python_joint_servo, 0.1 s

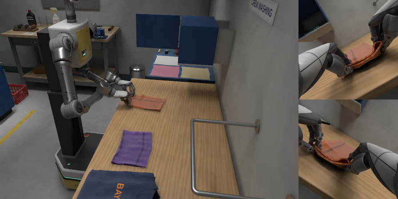R joints 16 36 -81 115 -38 -69 96, 427 -41 829, 32 19 -93, 93 11 34, 0, tips 17 44 135, 27 57 137, 5 47 132, -11 51 132. L joints -24 12 -38 111 -51 -27 61, 423 92 828, 48 -19 -85, -86 5 -50, 1, tips 16 -38 135, 25 -54 136, 7 -56 136, -11 -51 132. Torso joints 825. Base. Camera 808 -1499 1749, -13 85 -51, 99 16 1
right.servo_j([0.286, 0.622, -1.421, 2.014, -0.655, -1.196, 1.672])
right.gripper.move(0.000)
right.move_thumb(0.017, 0.044, 0.135)
right.move_index(0.027, 0.057, 0.137)
right.move_middle(0.005, 0.047, 0.132)
right.move_ring(-0.011, 0.051, 0.132)
left.servo_j([-0.418, 0.212, -0.657, 1.941, -0.898, -0.469, 1.072])
left.gripper.move(0.001)
left.move_thumb(0.016, -0.038, 0.135)
left.move_index(0.025, -0.054, 0.136)
left.move_middle(0.007, -0.056, 0.136)
left.move_ring(-0.011, -0.051, 0.132)
torso.move(0.825)
base.move(0.000, 0.000, 0.000)

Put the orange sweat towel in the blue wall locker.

right.servo_j([0.287, 0.622, -1.421, 2.015, -0.653, -1.197, 1.671])
right.move_thumb(0.021, 0.076, 0.120)
right.move_index(0.020, 0.035, 0.128)
right.move_middle(0.006, 0.045, 0.131)
right.move_ring(-0.011, 0.053, 0.132)
left.servo_j([-0.416, 0.213, -0.658, 1.942, -0.896, -0.472, 1.072])
left.gripper.move(0.000)
left.move_thumb(0.020, -0.074, 0.119)
left.move_index(0.020, -0.036, 0.128)
left.move_middle(0.006, -0.046, 0.131)
left.move_ring(-0.011, -0.053, 0.132)
